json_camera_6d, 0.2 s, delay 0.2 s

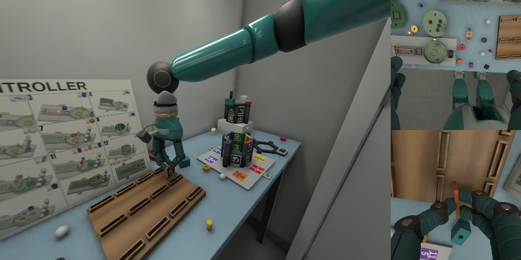R -75 102 382, -1 93 36, -88 -18 44, 0, tips 0 -7 145, 12 9 146, -12 9 146. L -312 -44 26, 0 93 36, 74 -24 63, 126, tips 0 75 145, 12 -74 147, -12 -74 147. Base. Head -42 21. Camera 290, 0 -93 -36
{"right": {"position": [-0.075, 0.102, 0.382], "rotation": [-0.477, 0.311, -0.822, -0.879, -0.177, 0.443], "gripper": 0.000, "thumb": [0.000, -0.007, 0.145], "index": [0.012, 0.009, 0.146], "middle": [-0.012, 0.009, 0.146]}, "left": {"position": [-0.312, -0.044, 0.026], "rotation": [-0.670, -0.266, 0.693, 0.743, -0.240, 0.625], "gripper": 0.126, "thumb": [0.000, 0.075, 0.145], "index": [0.012, -0.074, 0.147], "middle": [-0.012, -0.074, 0.147]}, "base": [0.000, 0.000, 0.000], "head": [-0.734, 0.366]}

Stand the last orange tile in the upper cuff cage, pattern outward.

{"right": {"position": [-0.071, 0.051, 0.364], "rotation": [-0.498, 0.306, -0.811, -0.867, -0.184, 0.463], "gripper": 0.000, "thumb": [0.000, 0.024, 0.124], "index": [0.012, -0.017, 0.132], "middle": [-0.012, -0.016, 0.132]}, "left": {"position": [-0.312, -0.044, 0.026], "rotation": [-0.670, -0.266, 0.693, 0.743, -0.239, 0.625], "gripper": 0.126, "thumb": [0.000, 0.075, 0.145], "index": [0.012, -0.074, 0.147], "middle": [-0.012, -0.074, 0.147]}, "base": [0.000, 0.000, 0.000], "head": [-0.733, 0.366]}
